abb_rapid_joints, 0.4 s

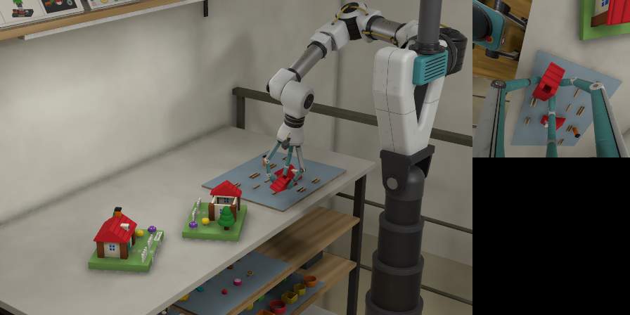R joints 96 21 -118 110 -107 65 -81, 426 -11 72, 19 -1 -98, 98 -8 19, 37, tips 0 -31 199, 17 13 198, -18 13 198. Torso joints 424. Base. Camera -882 1676 1001, 62 -69 -37, -75 -66 0
MoveAbsJ [95.7,21.3,-118.2,110.1,-107.3,65.0,-81.1], vmax, fine, tool0;
g_MoveTo 36.7;
Set_thumb [0.0,-30.7,199.1];
Set_index [16.8,13.0,198.0];
Set_middle [-18.2,12.7,197.9];
Set_torso [423.8];
Set_base [0.0,0.0,0.0];

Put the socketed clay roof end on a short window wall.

MoveAbsJ [95.8,9.1,-109.2,94.1,-91.3,73.8,-65.8], vmax, fine, tool0;
g_MoveTo 21.7;
Set_thumb [0.0,-18.1,196.1];
Set_index [14.8,2.0,196.0];
Set_middle [-16.2,3.7,195.9];
Set_torso [435.0];
Set_base [-0.1,0.0,0.0];
